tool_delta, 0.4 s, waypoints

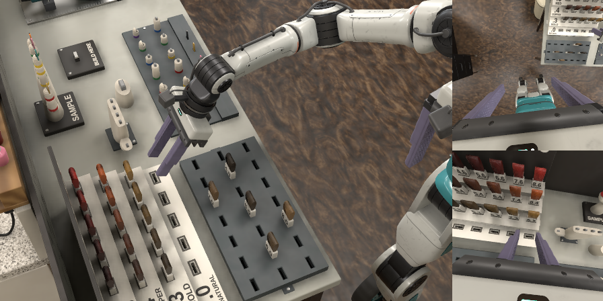R -133 1108 775, -47 86 -20, -40 -1 92, 43. L 305 694 437, 0 100 0, -56 0 83, 128. Camera 1991, 1 81 59, 100 -1 0

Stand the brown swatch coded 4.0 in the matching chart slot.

R368460417501499500500 L500500500500500500500
